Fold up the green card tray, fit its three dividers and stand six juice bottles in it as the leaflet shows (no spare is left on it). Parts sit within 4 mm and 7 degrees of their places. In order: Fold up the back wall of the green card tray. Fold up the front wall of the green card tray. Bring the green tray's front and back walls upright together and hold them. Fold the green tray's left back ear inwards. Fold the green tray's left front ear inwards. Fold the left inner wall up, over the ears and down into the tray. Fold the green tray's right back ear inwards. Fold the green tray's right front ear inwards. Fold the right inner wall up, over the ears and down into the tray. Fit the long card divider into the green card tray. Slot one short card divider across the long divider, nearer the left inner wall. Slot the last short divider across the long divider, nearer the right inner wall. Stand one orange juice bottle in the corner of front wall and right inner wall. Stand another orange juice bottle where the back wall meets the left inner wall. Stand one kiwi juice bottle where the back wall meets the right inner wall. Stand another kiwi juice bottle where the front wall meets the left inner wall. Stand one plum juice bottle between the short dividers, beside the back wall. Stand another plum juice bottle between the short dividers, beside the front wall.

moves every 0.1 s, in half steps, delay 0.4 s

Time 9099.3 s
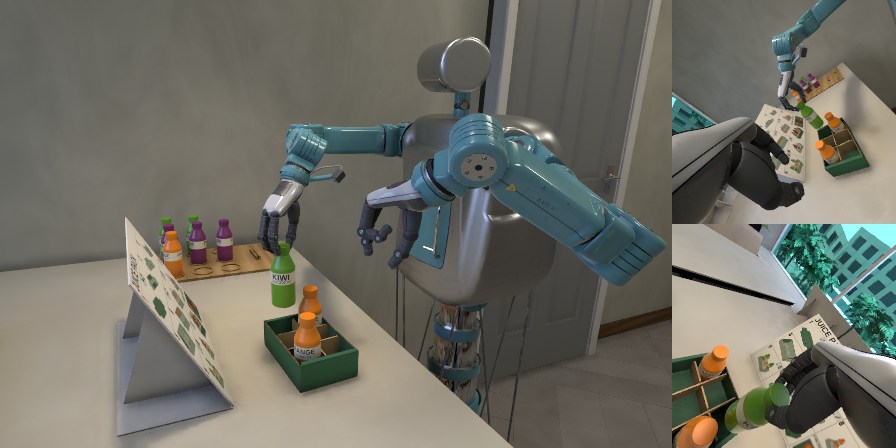C516 R475580484500600501443501418024t514525624i521566625m504563625e481534577 L521560419485598512577520439017t515476624i515430625m506457574e604552412

R497514501
R497530501
R497544501
R500548500e501518498
R500544500501500503500
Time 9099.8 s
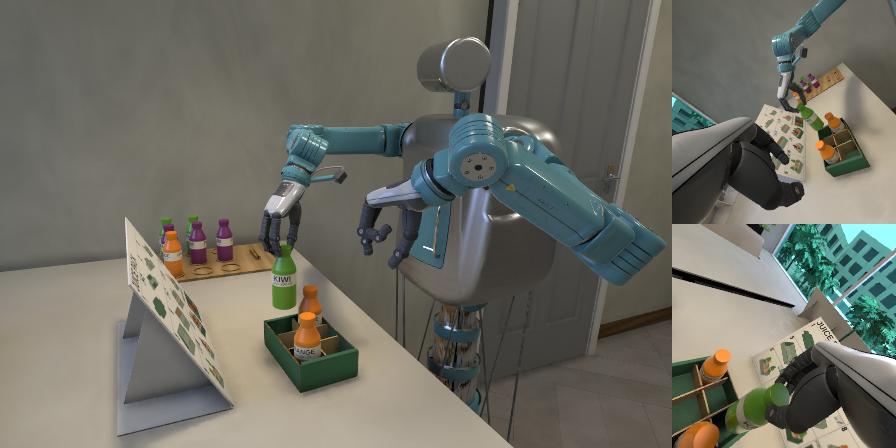C516 R476580483500600500444500417024t515526624i521566625m504563625e481535576 L521560419484598512577520439017t515476624i515430625m506457574e604552412

R500536500
R500536500
R500542500
R502548501
R502550501
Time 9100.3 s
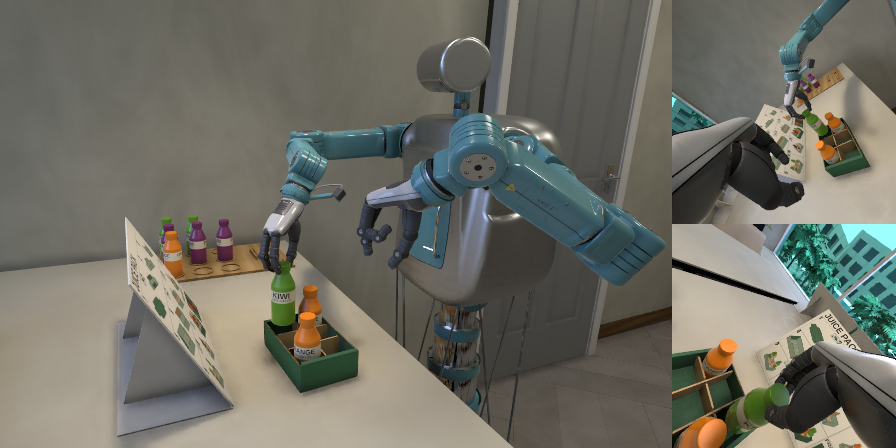C516 R475591483499600500444500417024t515526624i521566625m504563625e482539576 L521560419485598512577520439017t515476624i515430625m506457574e604552412

R502542501
R500530500
R500514500
hold
hold
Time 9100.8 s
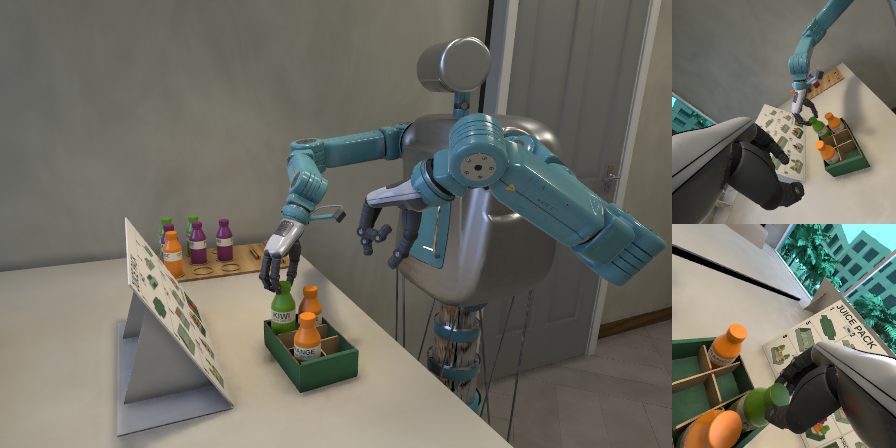C516 R475602483499600500444500417024t515526624i521566625m504563625e483546576 L521560419485598512577520439017t515476624i515430625m506457574e604552412

hold
R500502500t502513497i499490497m500497499
Rt501504499i500496499m500499500
Rt500499500i500501500m500501500
Rt500499500m500502500
Rt500499500i500502500m500502500
Rt500498500i500502500m500503500
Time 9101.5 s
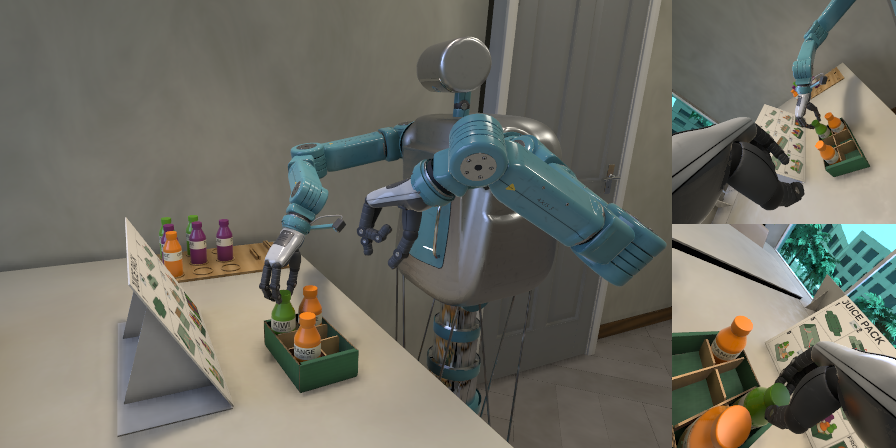C516 R475606483499600500444499417024t515525624i521566625m504563625e483549576 L521560419484598512577520439017t515476624i515430625m506457574e604552412

Rt500495500i500506500m500507500
Rt501490500i500511500m500513500
Ri500511500m500513500
hold
Rt500498500
hold
